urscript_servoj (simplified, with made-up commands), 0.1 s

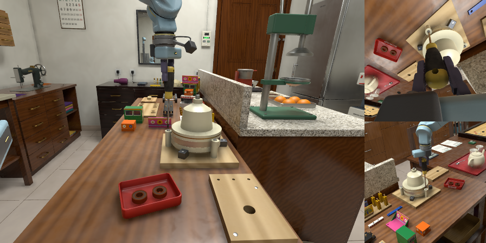R joints 22 37 27 90 -38 66 -130, 615 -41 260, 2 0 -100, 83 55 2, 31. Torso joints 582. Base. Camera 323 -576 312, 53 79 -31, 84 -55 2
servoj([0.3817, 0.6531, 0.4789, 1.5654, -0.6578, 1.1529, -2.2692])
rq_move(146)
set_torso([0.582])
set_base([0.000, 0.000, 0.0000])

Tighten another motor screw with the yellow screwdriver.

servoj([0.3804, 0.6528, 0.4782, 1.5651, -0.6568, 1.1534, -2.2650])
rq_move(254)
